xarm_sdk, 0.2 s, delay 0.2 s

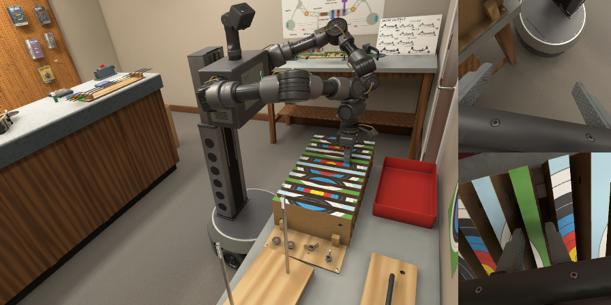R 589 -132 125, 0 0 -100, 0 -100 0, 30. L 500 216 125, -44 -30 -85, -57 82 0, 110. Base. Camera 760 -1162 785, -51 70 -50, 85 51 -14
right.set_servo_cartesian([589.3, -131.9, 125.2, 179.9, -0.1, 0.2])
right.set_gripper_position(230)
left.set_servo_cartesian([499.7, 216.4, 125.0, -180.0, -32.2, -145.5])
left.set_gripper_position(850)
base.move(0.0, 0.0, 0.0)

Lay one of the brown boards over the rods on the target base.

right.set_servo_cartesian([589.7, -131.6, 104.4, 179.9, -0.2, 0.2])
left.set_servo_cartesian([500.2, 216.5, 124.7, -180.0, -32.2, -145.5])
